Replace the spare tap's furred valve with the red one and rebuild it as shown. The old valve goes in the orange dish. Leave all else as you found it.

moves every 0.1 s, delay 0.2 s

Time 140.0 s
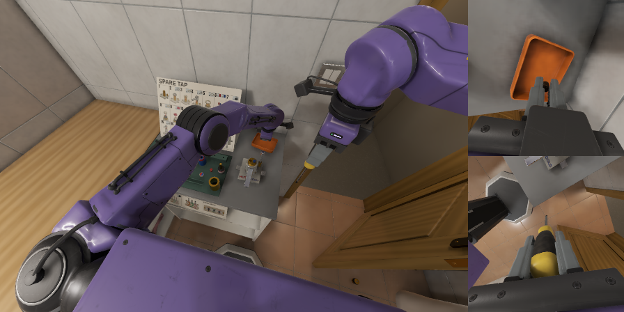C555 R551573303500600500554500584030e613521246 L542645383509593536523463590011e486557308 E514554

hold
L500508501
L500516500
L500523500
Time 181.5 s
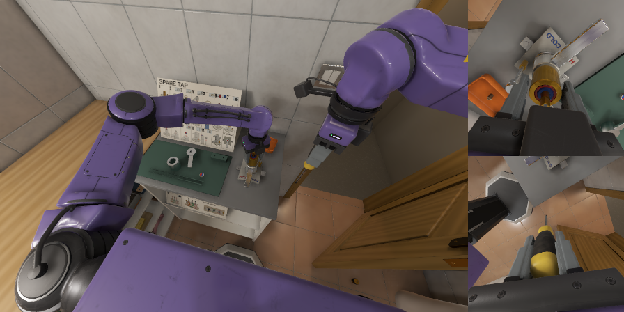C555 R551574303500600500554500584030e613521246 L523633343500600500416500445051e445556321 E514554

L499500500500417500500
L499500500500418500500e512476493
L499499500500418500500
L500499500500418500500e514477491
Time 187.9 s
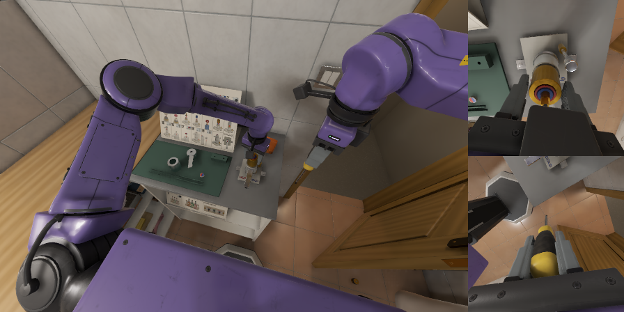C555 R551575303500600500554500584030e613522246 L523635343500600500591500459052e454540316 E514554

L499500500500418500500
L500500500500418500500e525482481
L500500501501417500500
L500499501501417500500e526485479
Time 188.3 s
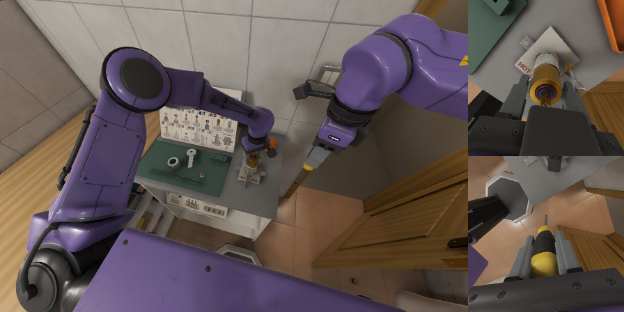C555 R551575303500600500554500584030e613522246 L523635343500600500583500555052e463531309 E514554

L500499501501418500500
L500499500500426500460
L500500500500468500460
L500500500500516500460e493502505
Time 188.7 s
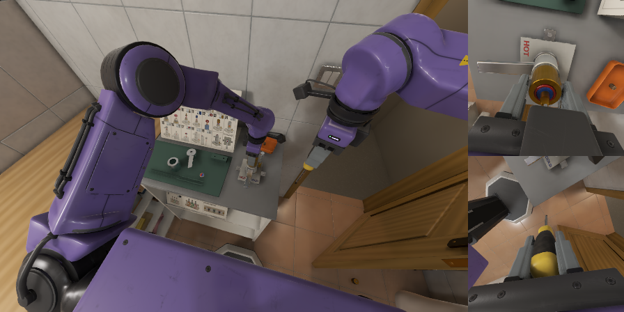C555 R551575303500600500554500584030e613522246 L523635343500600500519500598051e470528304 E514554

L500500500500557500490
L500500500500576500490
L500500500500582500490e472515522
L500500500500582500500
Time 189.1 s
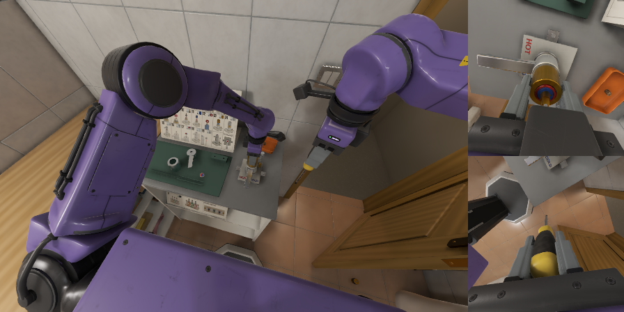C555 R551575302500600500554500584030e613522246 L523635343500600500540500592045e469528305 E514554

L500500500499582500500e471520522
L500500500499582500500
L500500499499582500500e474524520
L500500499499582500500
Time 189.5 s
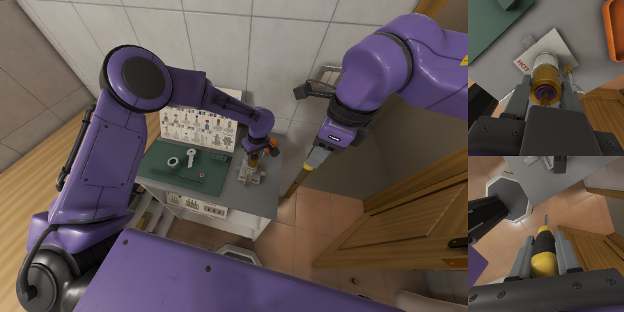C555 R551575302500600500554500584030e613522246 L523635343500600501593500536045e463532310 E514554

L500500499499582500500e478527517
L500500499499582501500
L500500499499582501500e482527513
L500500499499583500500
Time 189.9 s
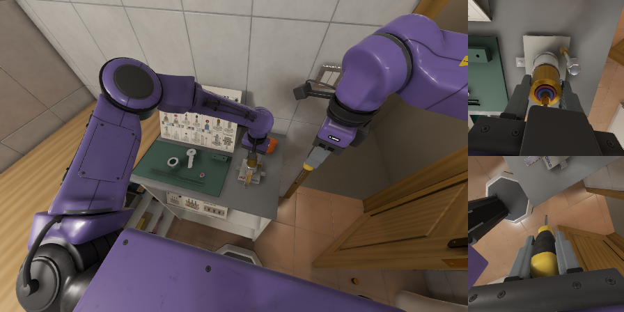C555 R551575302500600500554500584030e613522246 L523635343500600501580500440045e453541316 E514554

L500500499499583500500e484527510
L500500499499583500500
L500500499499582500500e487528508
L500500499499582500500
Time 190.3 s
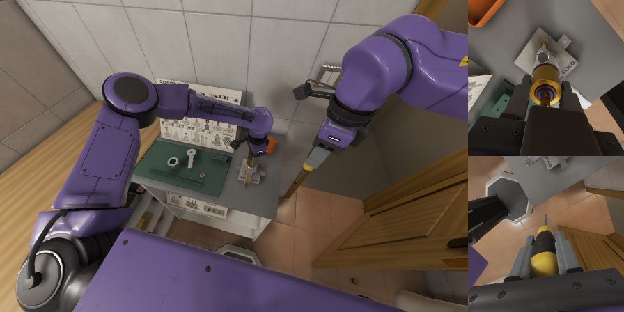C555 R551575302500600500554500584030e613522246 L523635343500600500503500400045e448549320 E514554

L500500499499582500500
L500500499499582500500e492526505
L500500499499582500500
L500500499499583500500
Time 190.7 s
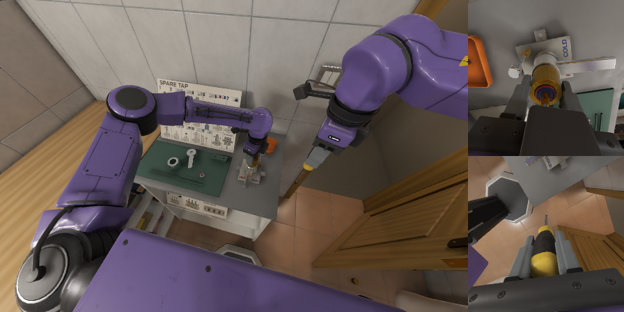C555 R551575303500600500554500584030e613522246 L523635343500600501424500435045e445556321 E514554

L500500499499583500500e494522502
L500500499499583500500
L500500499500582500500e497525502
L501500499500578500500
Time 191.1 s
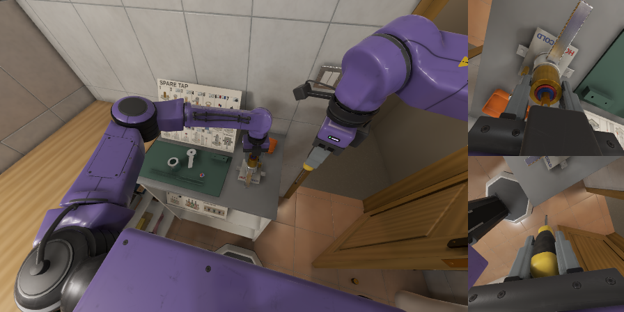C555 R551575302500600500554500584030e613522246 L523635343500600500402500519045e443563322 E514554

L501500499500557500500
L501500499500533500500
hold
hold
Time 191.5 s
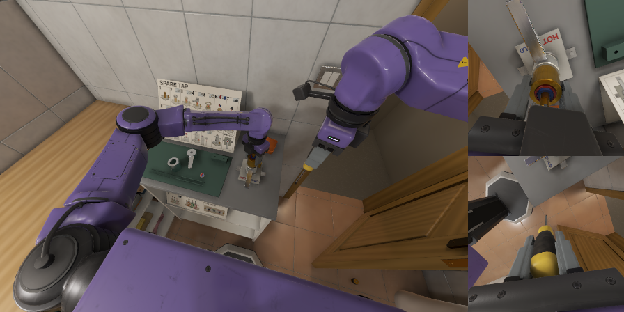C555 R551575302500600500554500584030e614522246 L523635343500600500435500576045e442569322 E514554

hold
hold
L501500499500475500510e503495500
L501500499500450500507
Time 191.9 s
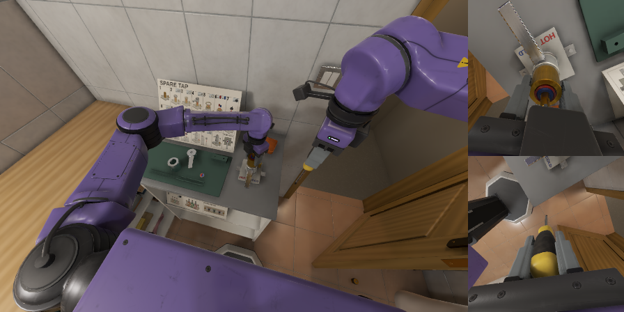C555 R551575303500600500554500584030e613522246 L523635343500600500440500580045e442569322 E514554

L500500500500428501500e505485500
L499500500500420500500
L499500501500418500500
L499499500500418500500e505478498
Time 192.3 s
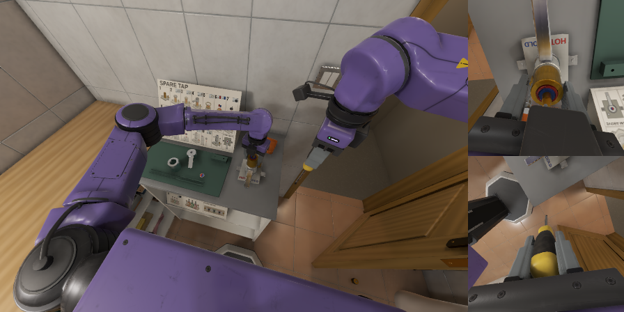C555 R551576303500600500554500584030e613522247 L523636343500600500405500531052e443566323 E514554

L500499500500418500500
L500499500500418500500e507480497
L500499500500418500500
L499500500500417500500e509476495
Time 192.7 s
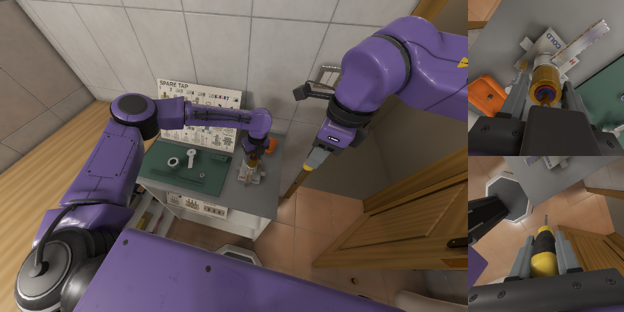C555 R551575302500600500554500584030e613522246 L523635343500600500411500455052e444560322 E514554

L499500500500417500500
L499500500500417501500e512476493
L500499501500418500500
L500499500500418500500e513478492
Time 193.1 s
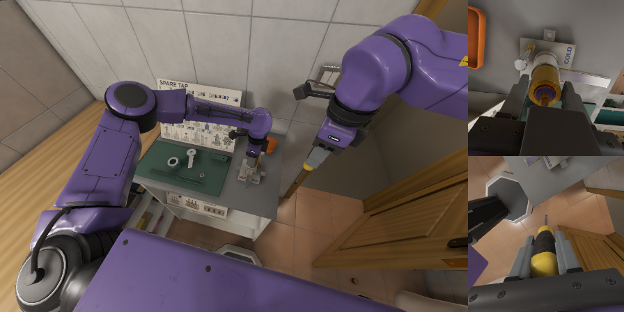C555 R551575303500600500554500584030e613522246 L523635343500600500480500402052e447552321 E514554

L500499501500418500500
L500499500500418500500e516476489
L500499500500418500500
L500499500500417500500e519476486
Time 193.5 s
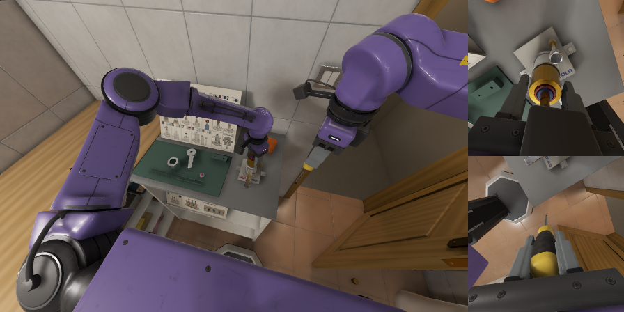C555 R551575303500600500554500584030e613522246 L523635343500600500572500431052e453542317 E514554

L500499500500417500500
L499500501500417500500e521479484
L499500501500418500500
L499500501501418500500e524482482
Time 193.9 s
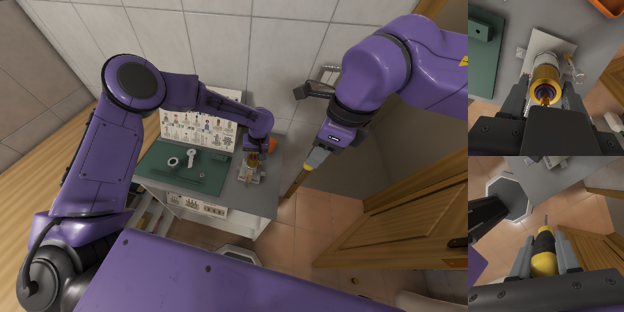C555 R551575303500600500554500584030e613522246 L523635343500600500600500503052e457537314 E514554

L500499500501418500500
L500499500501418500500
L500499500500418500500e527486478
L500499501500426500460
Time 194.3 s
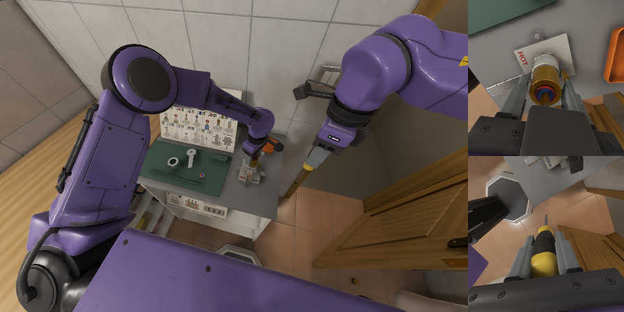C555 R551575303500600500554500584030e613522246 L523635343500600500551500586052e468529306 E514554

L500499501500468500460
L500500500500516500460e493503505
L500500500500557500490
L500500500500575500490
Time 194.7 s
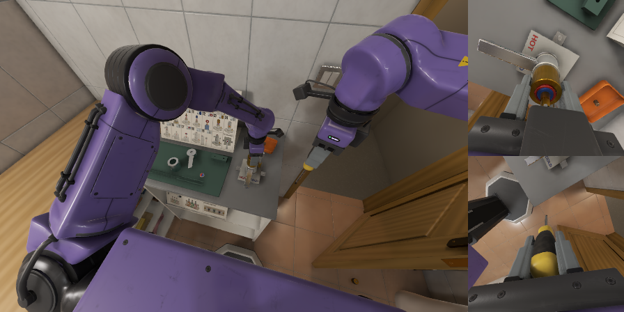C554 R551575303500600500554500584030e613522247 L523635343500600500503500600045e472527303 E514554

L500500500500581500490e471515522
L500500500500582500500
L500500500499582500500
L500500500499582500500e473523521
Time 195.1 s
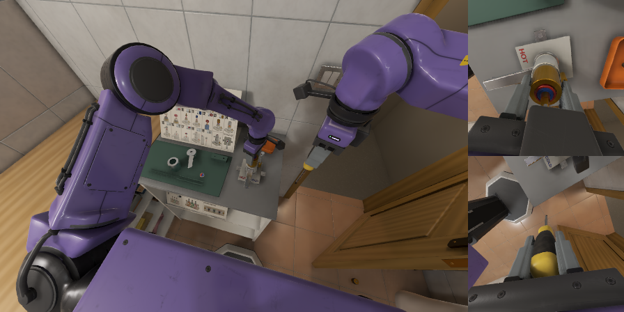C555 R551575302500600500554500584030e613522246 L523635343499600501568500573045e467529307 E514554

L500500499499582500500
L500500499499583500500
L500500499499583500500e478526516
L500500499499583500500
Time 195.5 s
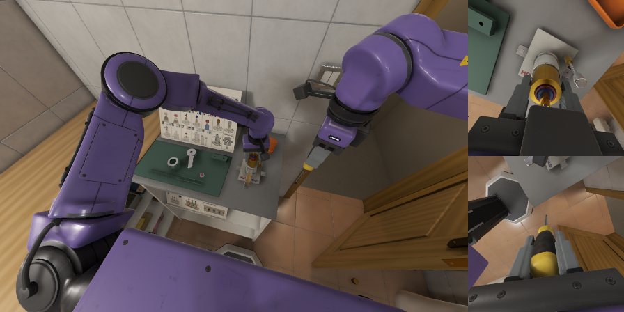C555 R551575302500600500554500584030e613522246 L523635343500600501598500481045e457537314 E514554

L500500499499582500500
L500500499499582500500e483527511
L500500499499582500500
L500500499499582500500e485528509
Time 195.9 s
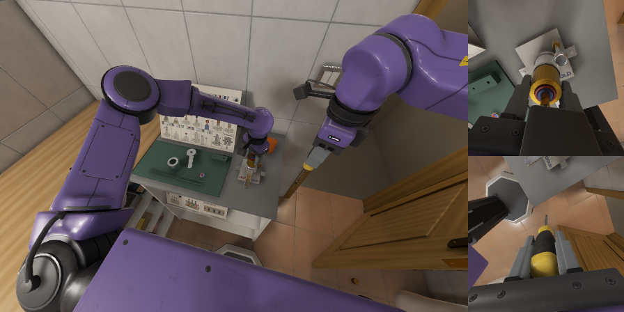C555 R551575302500600500554500584030e613522246 L523635343500600501556501417045e452543317 E514554

L500500499499582500500
L500500499499582500500e489527507
L500500499499583500500
L500500499499583500500e491526505
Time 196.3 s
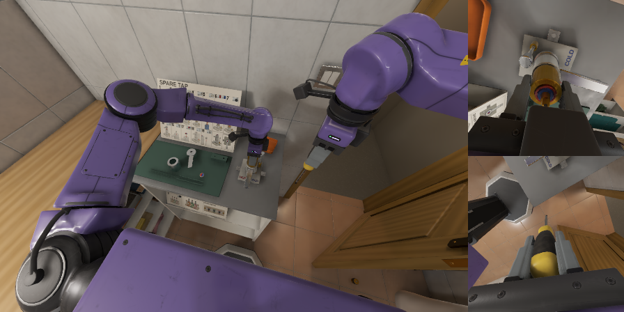C555 R551575302500600500554500584030e613522246 L523635343500600501470501405045e447551320 E514554

L500500499499583500500
L500500499499582500500e494524503
L500500499500582500500
L500500499500580500500e497523502
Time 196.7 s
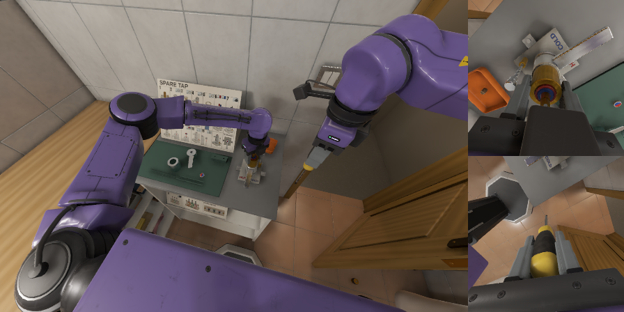C555 R551575302500600500554500584030e613522246 L523635343500600500407500464045e444559322 E514554

L500500500500485500500
hold
hold
hold
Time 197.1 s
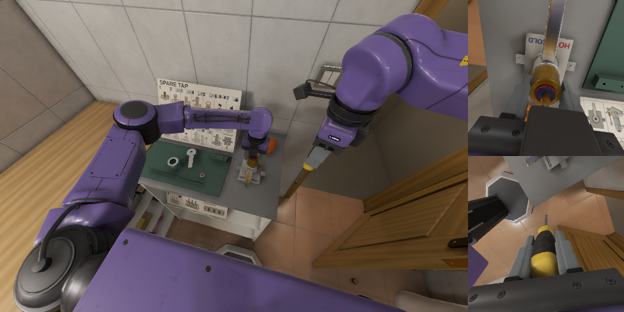C555 R551575302500600500554500584030e613522246 L523635343500600500402500521044e443565322 E514554

hold
L500500499500495500510
L500500499500497500508
hold
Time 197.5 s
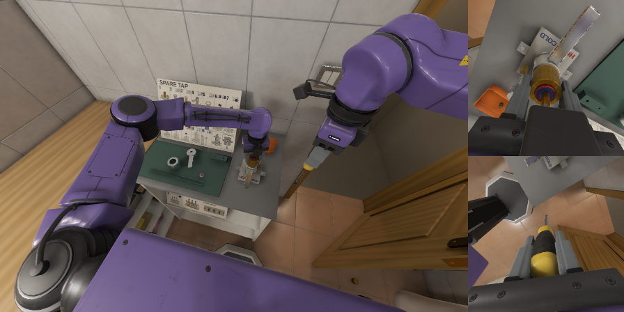C555 R551575303500600500554500584030e613522246 L523635343500600500401500485047e444561322 E514554

L500499500500499500500
L500495500
L500484500
L500472500500499500500e497486498
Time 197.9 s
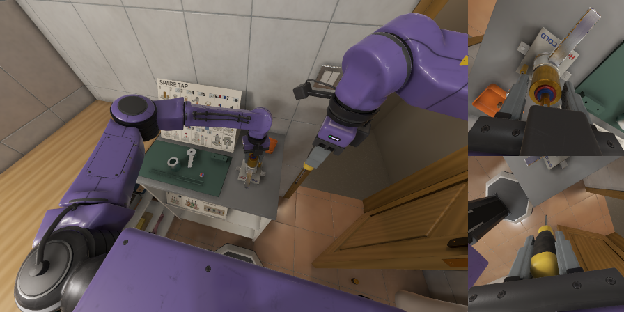C555 R551575303500600500554500584030e613522246 L523635343500600500401500483052e444561322 E514554

L499462500500497500500e495481497
L493460500500492500500e490479496
L478466500500480500500e478476494
L460476499500465500514e462476491
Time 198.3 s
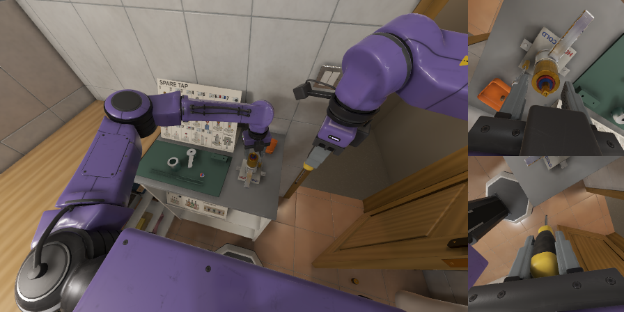C555 R551575303500600500554500584030e613522246 L522625343500600500402500480052e442556321 E514554

L439487499500450500500e447478487
L425495498499439500500e436481481
L416502498499433500500e431485475
L414507497499430500500e431490470
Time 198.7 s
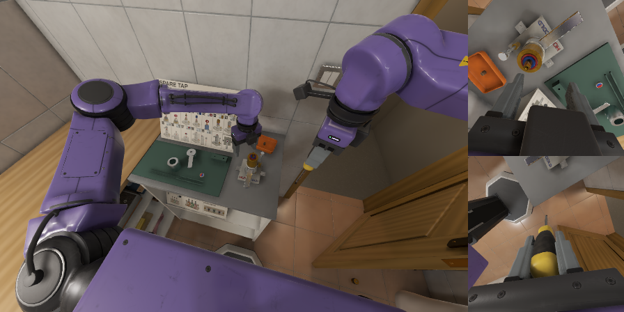C555 R551575303500600500554500584030e613522246 L510619343501600501415501447066e433550319 E514554

L414511497499430501500e433496466
L415514497499429501500e436503463
L415517497498429501500e438510459
L415520497499429500500e442517456
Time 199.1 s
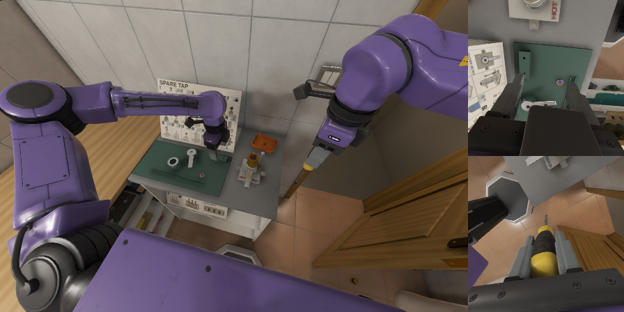C555 R551575303500600500554500584030e613522246 L480622343501600501484501401066e406546307 E514554

L416523497499430500500e445525453
L417527497499430501500e450532452
L420533497499430501500
L427538497499433501500
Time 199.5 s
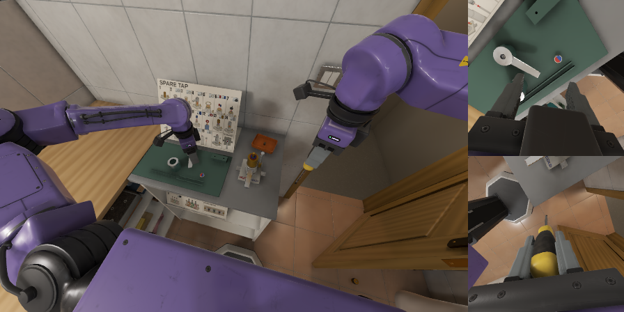C555 R551575303500600500554500584030e613522246 L454628342501600501557500418066e388553293 E514554

L444540498499442501500
L461537498499455501500
L479526498499472501500
L490514499500485501500
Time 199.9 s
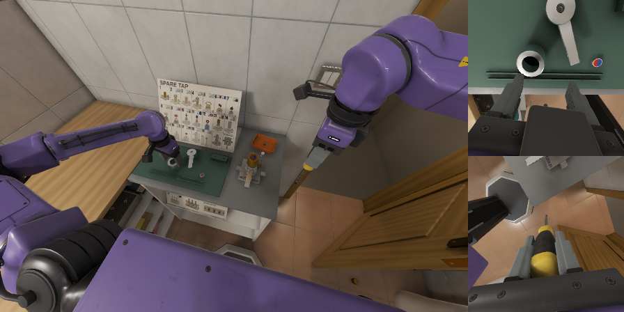C555 R551575303500600500554500584030e614522246 L436638341501600500594499465066e380562283 E514554

hold
hold
hold
L500500510500504500500
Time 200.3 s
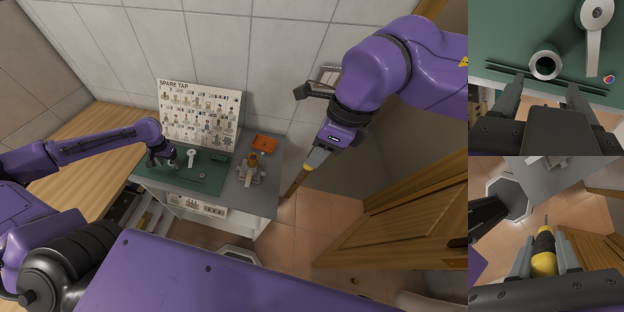C555 R551575303500600500554500584030e613522246 L432643341500600500598500483066e378565280 E514554

L500501520500506500500
L500507522500507500500
L500515517500506500500
L500523509
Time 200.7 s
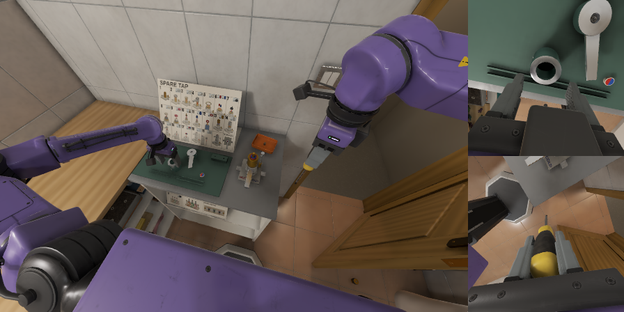C555 R551575303500600500554500584030e613522247 L432643344500600500598500479066e380564282 E514554

L499527504
L499522501
L500513500501500500473
hold
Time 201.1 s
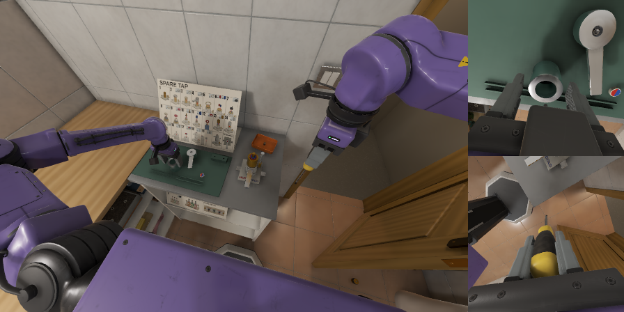C555 R551575303500600500554500584030e613522246 L432650347500600500597500475066e383561288 E514554

hold
hold
L501499500
L503489500
L507477500e497499495
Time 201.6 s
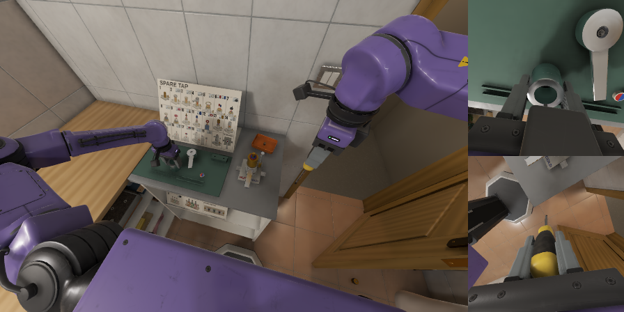C555 R551575303500600500554500584030e613522246 L432652347500600500597500475050e384561289 E514554

L519461499e500492498
L533452498e507486507
L549449497
L560451497
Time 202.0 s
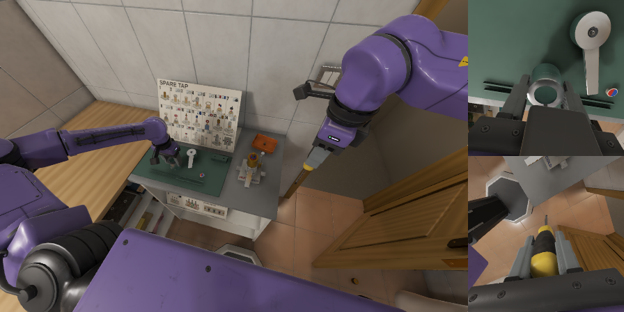C555 R551575302500600500554500584030e613522246 L435645347500600501597500475050e384559288 E514554

L567457496
L571462496
L573466495e547465531
L575469496e552469530
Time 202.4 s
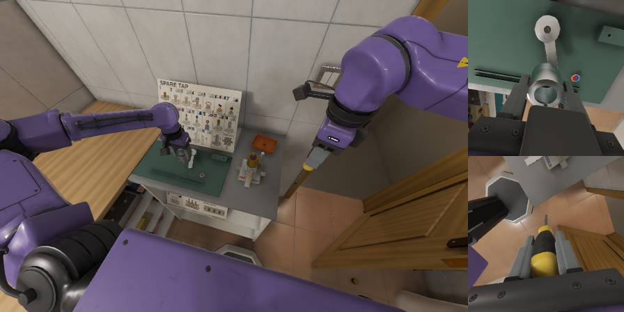C555 R551575303501600500554500584030e613522246 L450632347500600501597501475050e390552294 E514554

L576472495e555473528
L577475496e559476525
L578478496e562479522
L579481496e566484520
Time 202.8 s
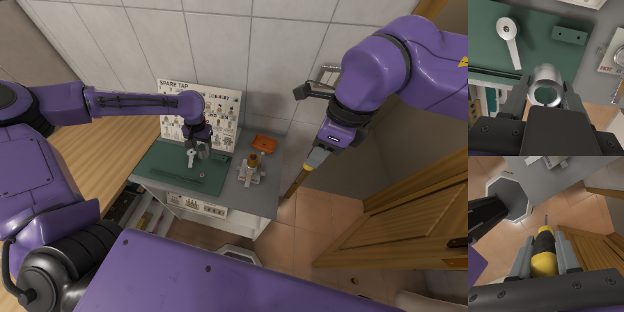C555 R551575303501600500554500584030e613522246 L473621346499600500597501475050e405540304 E514554

L580484495e567488517
L580487495e568493514
L575494496e566499511
L567501497e559505508
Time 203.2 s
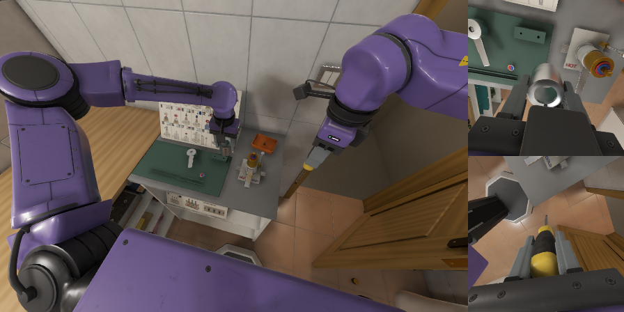C555 R551575303500600500554500584030e613522246 L498615344499600500597501475050e425534311 E514554

L548511498
L530519499
L513525500
L504527501
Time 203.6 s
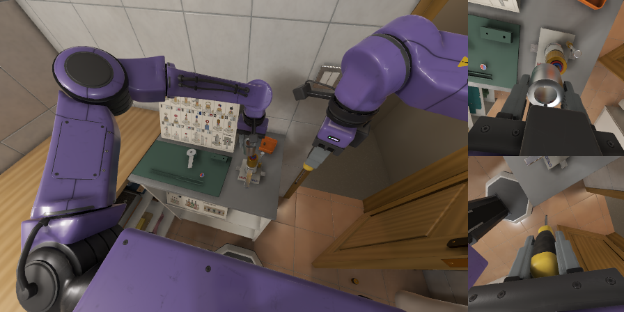C555 R551575303500600500554500584030e613522246 L519614343499600500597501475050e445535314 E514554

L500520501
L500512500
hold
hold
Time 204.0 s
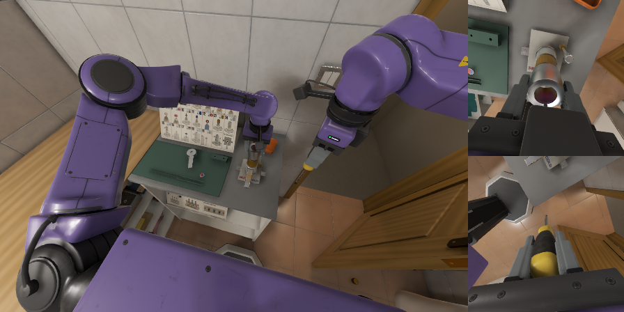C555 R551575303500600500554500584030e613522246 L523622343500600500597500475050e449538315 E514554

hold
hold
hold
L499500501
L500502501
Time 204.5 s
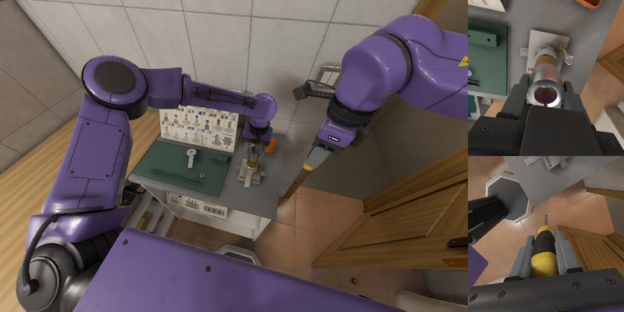C555 R551575303500600500554500584030e613522246 L523623343500600500597500475050e449538316 E514554

L500504501
L500506500
L499507500
L500500500
hold
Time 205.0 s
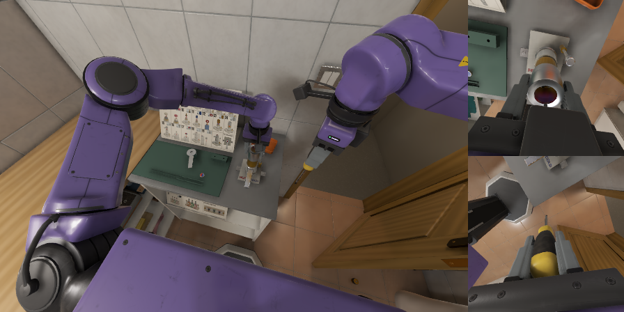C555 R551575303500600500554500584030e613522246 L523624344500600500597500475050e449539316 E514554

hold
hold
hold
hold
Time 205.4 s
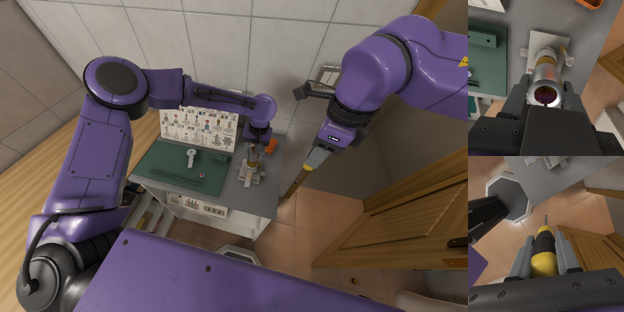C555 R551575302500600500554500584030e613522246 L523624344500600500597500475050e449539316 E514554

L499500500500501500500
L500501500500508500500
L500502500500515500500
L500502500500522500500
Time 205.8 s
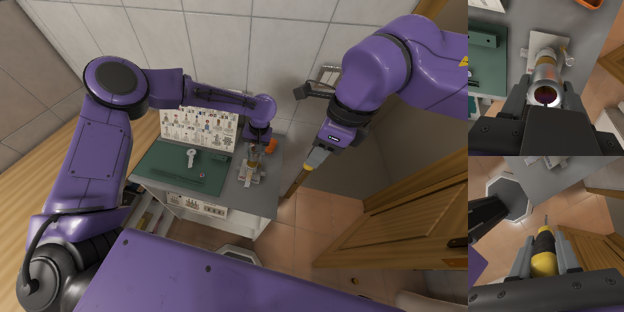C555 R551575303500600500554500584030e613522246 L523624344500600500597500475050e449539316 E514554

L499502501500524500500
L498502500500526500500e494511505
L499500500500526500500
L499500499500526500500
